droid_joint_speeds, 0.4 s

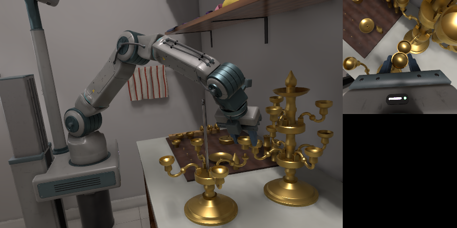R joints 38 44 -20 71 47 78 -111, 547 -391 203, 38 36 -85, 68 -74 -1, 42. Torso joints 511. Base. Camera 209 -1083 479, 18 96 -23, 97 -21 -10

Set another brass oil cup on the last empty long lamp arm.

[0.00, 0.05, 0.01, 0.01, -0.01, -0.04, -0.01, 0.71, 0.000, 0.000, 0.000, 0.000]
